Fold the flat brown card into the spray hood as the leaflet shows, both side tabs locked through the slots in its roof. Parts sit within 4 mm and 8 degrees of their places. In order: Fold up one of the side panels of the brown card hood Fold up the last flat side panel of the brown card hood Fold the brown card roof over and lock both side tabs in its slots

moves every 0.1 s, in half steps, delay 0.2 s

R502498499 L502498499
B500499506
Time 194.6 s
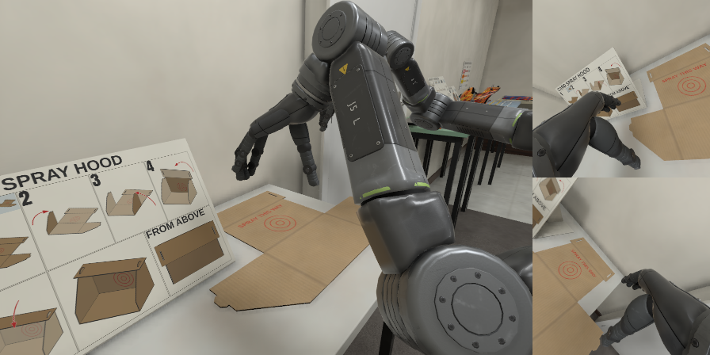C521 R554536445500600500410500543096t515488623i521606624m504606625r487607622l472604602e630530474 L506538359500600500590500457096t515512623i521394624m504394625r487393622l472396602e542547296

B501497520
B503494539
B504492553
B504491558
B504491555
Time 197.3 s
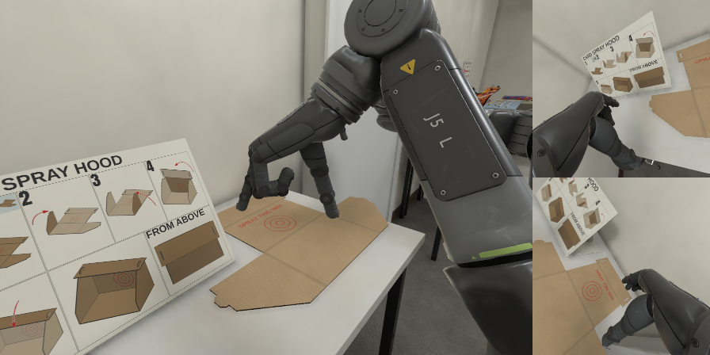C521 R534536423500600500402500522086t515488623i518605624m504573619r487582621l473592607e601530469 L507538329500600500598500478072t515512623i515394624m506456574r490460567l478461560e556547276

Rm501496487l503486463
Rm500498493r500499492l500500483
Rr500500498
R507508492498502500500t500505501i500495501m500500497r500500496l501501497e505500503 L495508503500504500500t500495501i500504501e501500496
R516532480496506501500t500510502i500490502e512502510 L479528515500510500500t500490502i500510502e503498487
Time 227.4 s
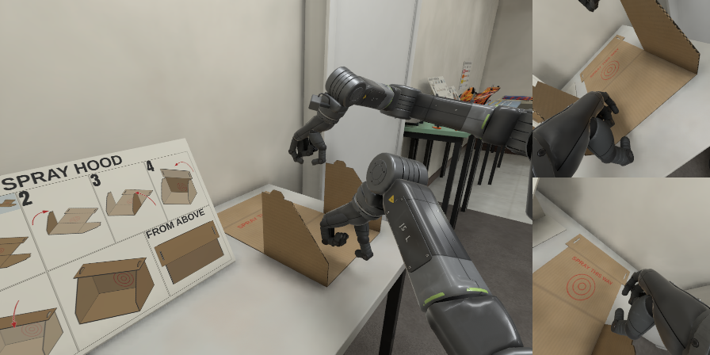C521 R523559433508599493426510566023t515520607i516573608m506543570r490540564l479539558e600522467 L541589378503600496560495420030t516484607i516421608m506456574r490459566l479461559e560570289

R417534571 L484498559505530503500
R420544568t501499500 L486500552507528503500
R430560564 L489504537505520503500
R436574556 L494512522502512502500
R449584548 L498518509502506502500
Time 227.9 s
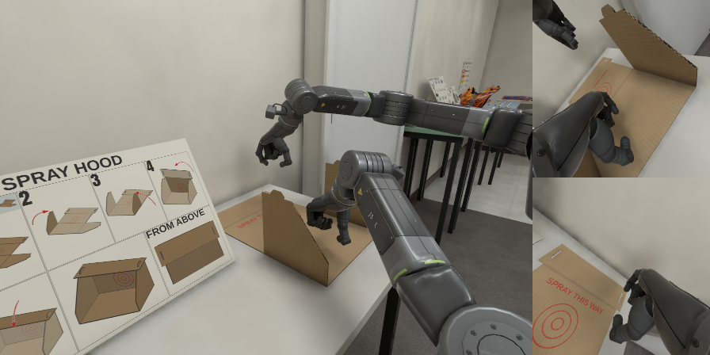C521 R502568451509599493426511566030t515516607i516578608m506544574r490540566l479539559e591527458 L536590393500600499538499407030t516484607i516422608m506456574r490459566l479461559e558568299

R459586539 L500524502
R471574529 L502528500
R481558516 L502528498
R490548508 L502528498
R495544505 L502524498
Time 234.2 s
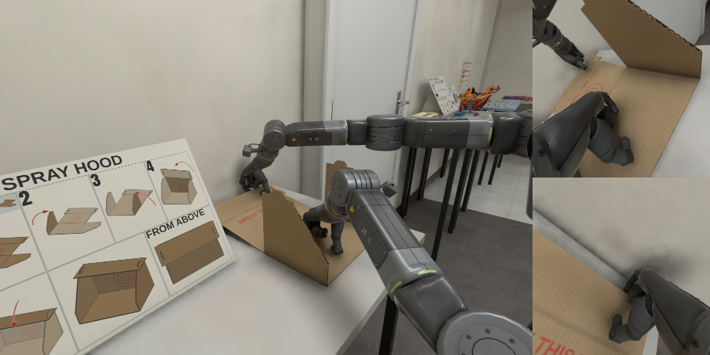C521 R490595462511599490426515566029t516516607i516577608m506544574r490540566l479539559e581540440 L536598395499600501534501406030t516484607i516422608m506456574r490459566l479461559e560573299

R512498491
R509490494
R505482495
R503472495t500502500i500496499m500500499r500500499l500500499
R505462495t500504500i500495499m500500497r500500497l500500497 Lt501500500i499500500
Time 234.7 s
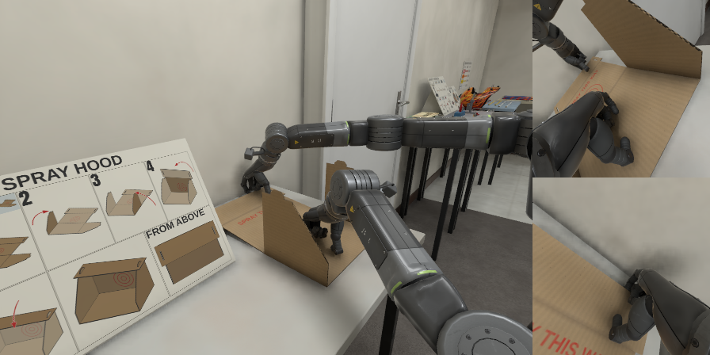C521 R491595460511599490427515566030t516516607i516579608m506544574r490540566l479539559e584539445 L536598395499600501534501406030t516484607i516422608m506456574r490459566l479461559e560573299

R507454494
R509450492t500502499m500500497r500500497l501500497 Li500501500
R512444489t500497499i499503500m500500503r500500502l500500502
R514440489t500496500i499504500r500500502l500500502
R516440486i499504500
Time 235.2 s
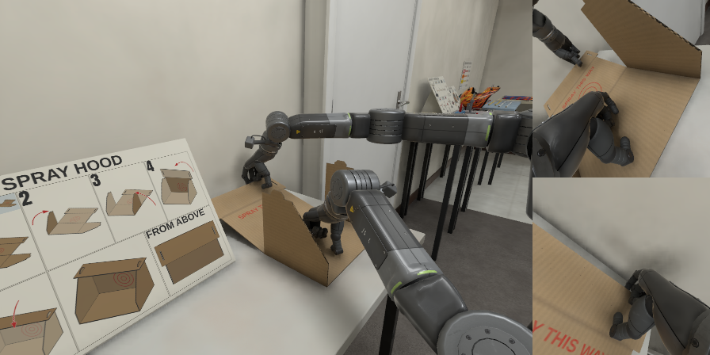C521 R492585459511599490427515566025t516520607i516575607m506544571r490540563l479539556e585534449 L536598395499600500534501406030t516484607i516422607m506456574r490459566l479461559e560573299

R516448486i500502500r500500501l500500502 Lt500501500
R512466489
hold
R503496497i500499500
Ri500498500
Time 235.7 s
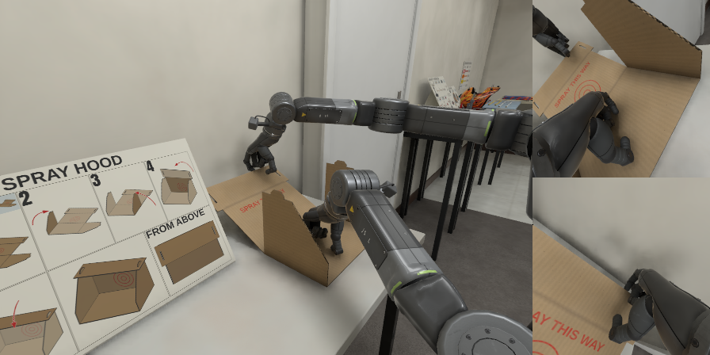C521 R495573456511599490426514566031t516516607i516580608m506544574r490540566l479539560e588529452 L536598395499600500534501406030t516484607i516422607m506456574r490459566l479461559e560573299

Ri500497500
hold
Ri500497500
R507488494
R514466489i500497500
R524446479500500498500i500497499
R533432471497500497500
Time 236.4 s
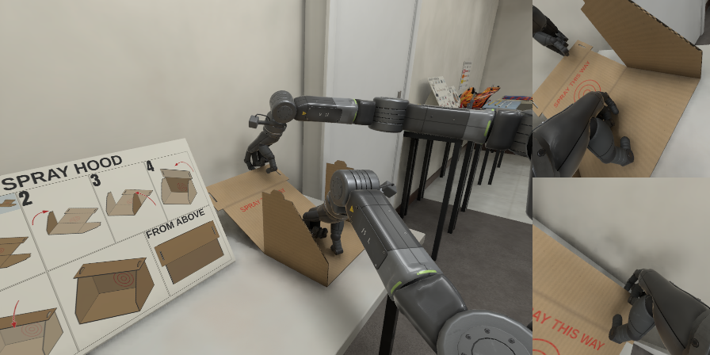C521 R496572456511599490427515566030t516516607i516579608m506544574r490540566l479539560e588527453 L536598395499600500534501406030t516484607i516422607m506456574r490459566l479461559e560573299

R538430465495500495500i500497499
R541430463492500491500
R543436460492500490500
R544438458489500488500 Lt500500501
R548442455489500488500i500499500 Lt499500501
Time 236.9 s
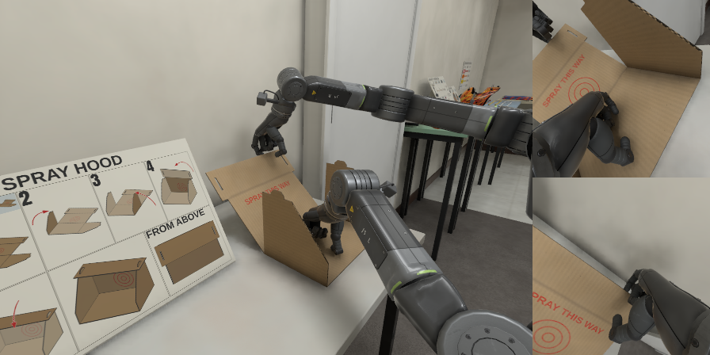C521 R505556448515598486427521566030t516516607i516577607m506544574r490540566l479539560e592519456 L536598395499600500534501406030t516484607i516422607m506456574r490459566l479461559e560573299

R551446452489500488500
R553452452491500488500
R557456449489500488500
R556464447489500488500
R558468447489500488500e514472507
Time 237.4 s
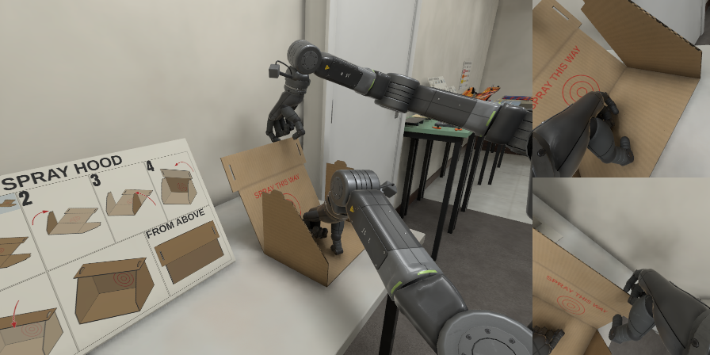C521 R518542437524594478430533564030t516516607i516577608m506544574r490540566l479539560e594513457 L536598395499600500534501406029t516484607i516422607m506456574r490459566l479461559e560573299

R557476449492500490500e520464506 Lt500501500
R551482452492500490500e524460505 Li500500501
R544494458i500500499e524466507
R538508465e520474508
R533518471498500498500e517486511
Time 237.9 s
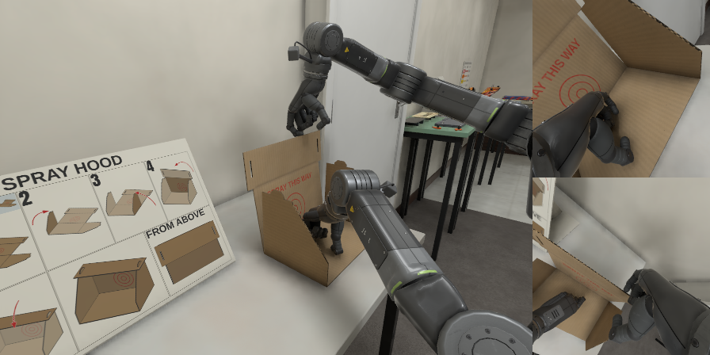C521 R532536424532590470434544561030t516516607i516577607m506544574r490540566l479539560e600505459 L536598395499600500534501406029t516484607i516423607m506456574r490459566l479461559e560573299

R529526473i500500501
R527524474500498500500
R528522476503498503500 Li500499500
R526520476508500507500
R524520477510500510500
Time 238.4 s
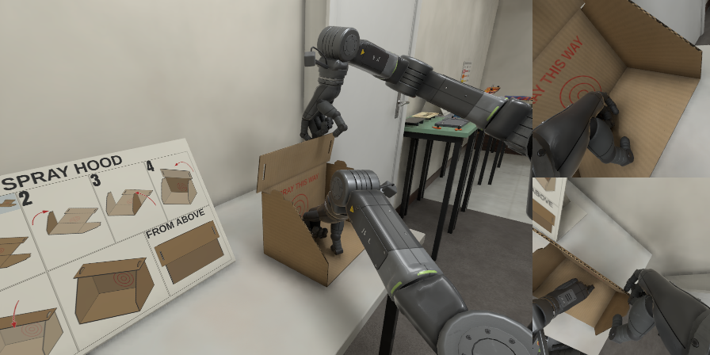C521 R539541417533590470433544560030t516516607i516579607m506543573r490540566l479539560e603504462 L536598395499600500534501406029t516484607i516423608m506456574r490459566l479461559e560573299

R520518479513500512500
R521520481513500512500 L502512498i499499501
R520520479513500512500i500499502
R522518479511500512500
R522516479511498512500
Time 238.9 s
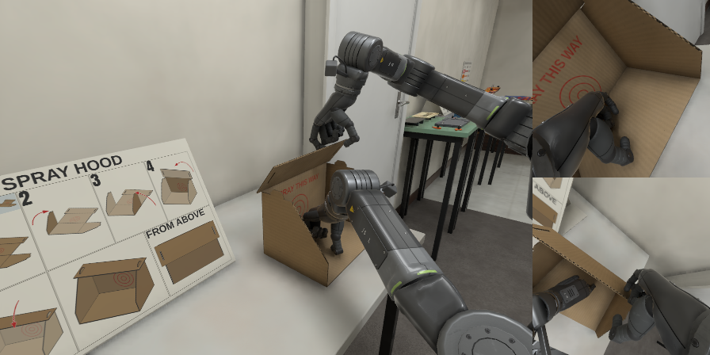C521 R544545413523595479430531564030t516516607i516578607m506544574r490540566l479539560e605503463 L536598395499600500534500406029t516484607i516423607m506456574r490459566l479461559e560573299

R522516479511498512500i500497501 Li499498501
R522516479511500512500i500496500
R519518482510500510500i500495499 Lt500501501
R515518485508500509500
R512516487508498507500i500495499
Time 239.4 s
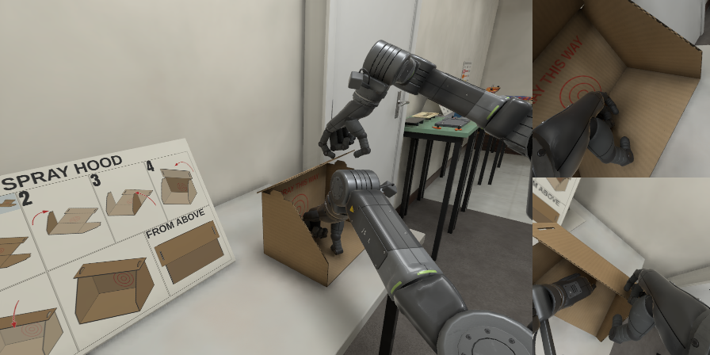C521 R549549409512599489427516566031t516516607i516580609m506544574r490540566l479539560e605502463 L536598395499600500534501406029t516484607i516423607m506456574r490459566l479461559e560573299

R506514491505498505500i500496500
R503510493503500503500
Ri500498500
Ri500499500
Lt500501500
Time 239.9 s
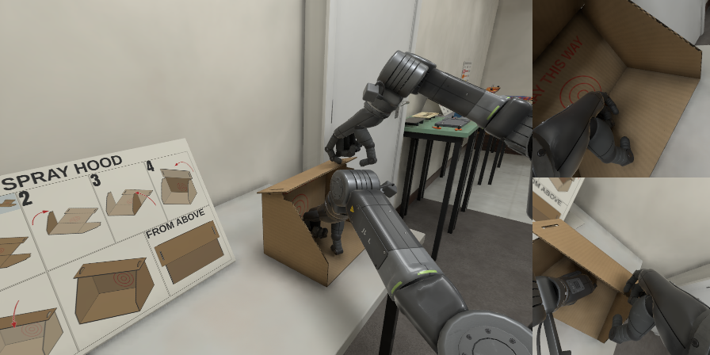C521 R550552407507600493426509567029t516516607i516576607m506544574r490540566l479539560e605502462 L536598395499600500534501406029t516484607i516423608m506456574r490459566l479461559e560573299

hold
Ri500500501
R502502498
R503510497i499501501
R505520497 Li499497501
R505524497i500501500
R504522499
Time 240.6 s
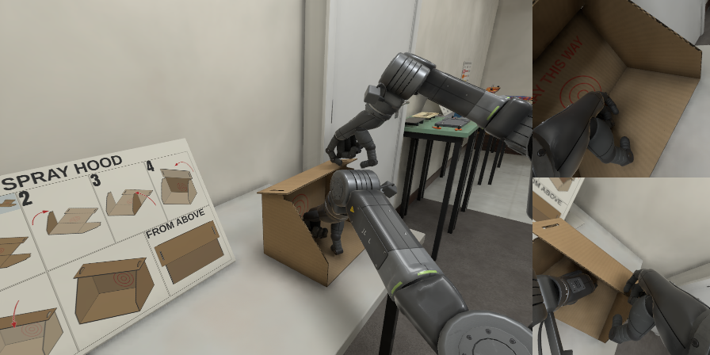C521 R551554407506600493426509567029t516516607i516577608m506544574r490540566l479539560e604503462 L536598395499600501534501406029t516484607i516422608m506456574r490459566l479461559e560573299

R502518500
R502516500i499501501e498502498 Lt501502501
R500512500
R502512500
Ri499502502
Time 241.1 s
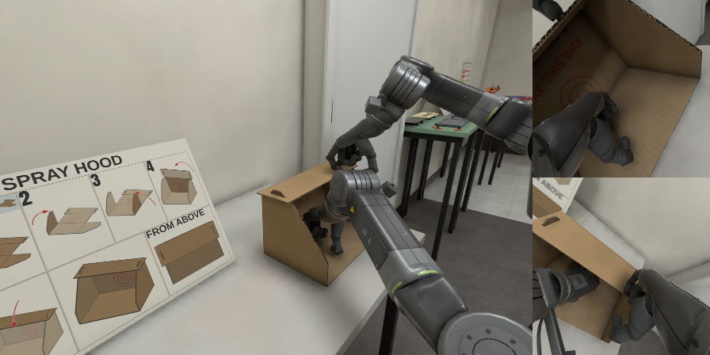C521 R551558407506600493426509567029t516516607i516577606m506544574r490540566l479539560e604503463 L536598395499600501534501406030t516484607i516422608m506456574r490459566l479461559e560573299

R500506500 L502512498
R500490500 L502504498t500502500
R500474500i499503503 L502494498i500499500
R500460500 L505484495
R502456500i500500499 L509476492
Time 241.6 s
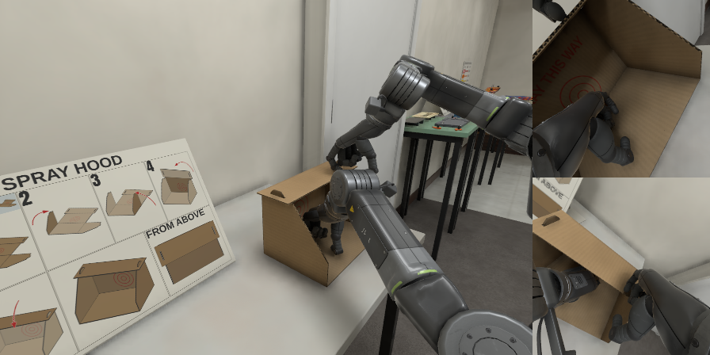C521 R551557407507600493426510567030t516516607i516579609m506544574r490540566l479539560e604503463 L535598395500600500534500406031t516485607i516421608m506456574r490459566l479461559e560572299

R503470497i500498499 L509480492t500499500i500501500
hold
hold
Li500501500
hold
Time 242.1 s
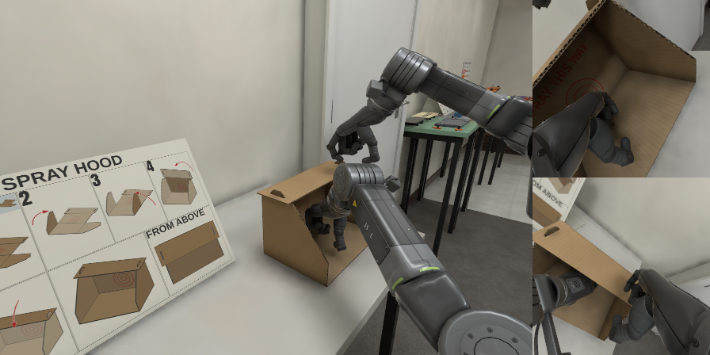C521 R551551407507600493426510567030t516516607i516578608m506544574r490540566l479539560e605501462 L537595394500600500534500406030t516484607i516422608m506456574r490459566l479461559e560571298

hold
hold
hold
R502500500
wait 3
R510482498t499494508i499506508 L517490484t499506507i499494508
R520466498t499490514i499512516 L532480467t499509513i499489516
R537452502t500486515i500514515 L545468443t499514515i499486515
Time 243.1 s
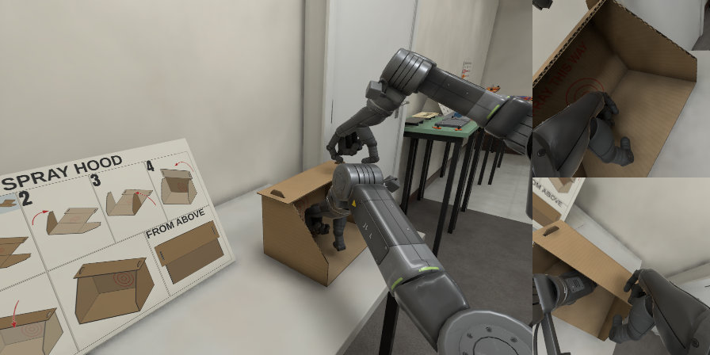C521 R551551407507600493426510567030t516516607i516578609m506544574r490540566l479539560e606500462 L537595394500600500534500406030t516485608i516422608m506456574r490459566l479461559e560571298

R555452509t499484509i501512508e544464513 L550462428t500516510i501485508e502490434
R572456520t501485503i501511501e564458521 L551456414t500515503i501489501
R581464524t501488499i500510498 L546454408t501511499i501491498
R581472526t500493498i500507498 L542454409t500507498
R575478525 L537458414
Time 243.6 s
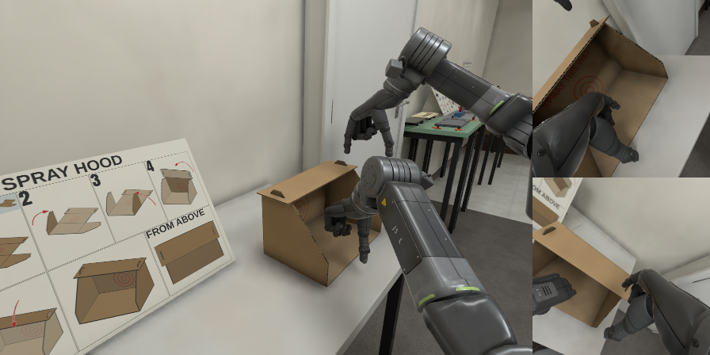C521 R564541410506600493426509567065t515492624i515600625m506544574r490540566l479539560e618493467 L548586377499600501534501406064t515507624i515400626m506456574r490459566l479461559e561569281

R559484520502500498500 L530466430
R542488514 L522474450
R524494507 L512486471
R511496504 L505492487
hold
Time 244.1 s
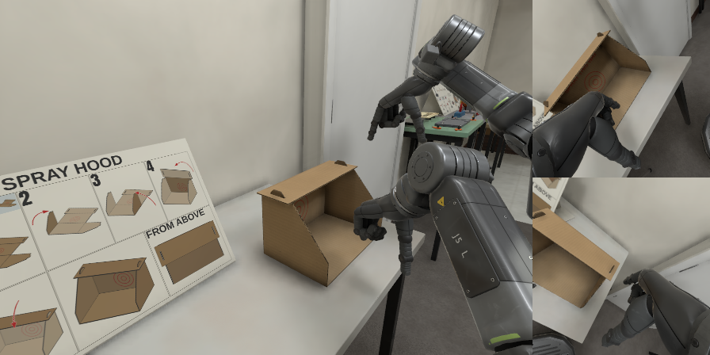C521 R579536415507600494426509567072t515487623i515606624m506544574r490540566l479539560e627494473 L556578360499600500534501406070t515512623i515399625m506456574r490459566l479461559e564566267

hold
hold
hold
hold
hold
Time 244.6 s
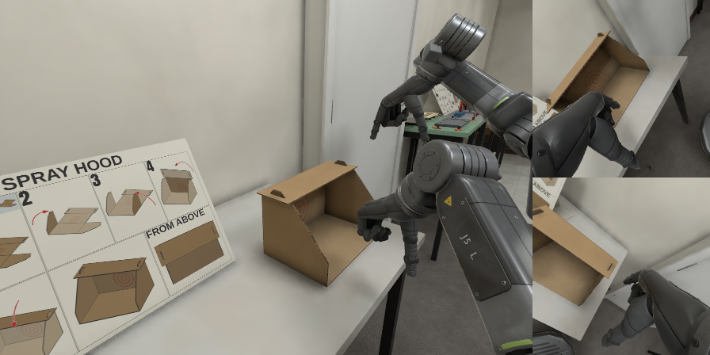C521 R579536415507600494426509567072t515487623i515606624m506544574r490540566l479539560e627494473 L556578359500600500534500406070t515512623i515399625m506456574r490459566l479461559e564565267

hold
hold
hold
hold
hold
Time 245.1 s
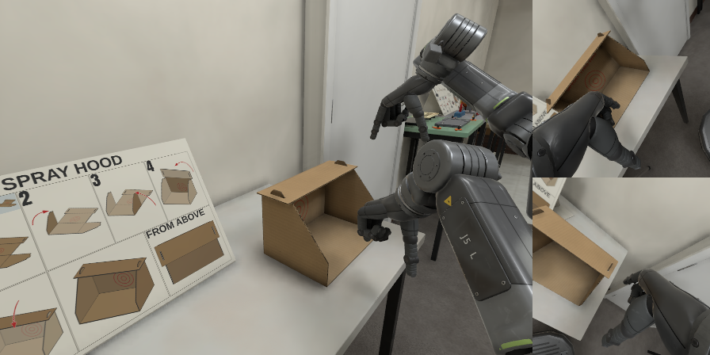C521 R579536415507600494426509567072t515487623i515606624m506544574r490540566l479539560e627494473 L556578359500600500534500406070t515512623i515399625m506456574r490459566l479461559e564565267

hold
hold
hold
hold
hold
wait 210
done
